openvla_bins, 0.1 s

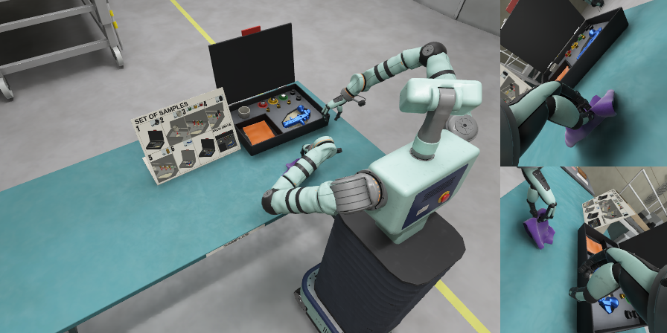R 367 -217 1573, 0 72 69, -100 1 -1, 30, tips 12 18 104, 17 61 105, 4 60 105. L 248 -26 1502, -1 65 76, 46 68 -57, 0, tips 14 -34 103, 18 -46 104, 4 -47 104. Base. Camera 1180, 0 -66 -75

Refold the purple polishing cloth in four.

128 128 128 128 128 128 95 128 128 128 128 128 128 128 128 128 131 135 130 123 130 126 0 128 128 128 128 128 128 128 128 128 128 128 128
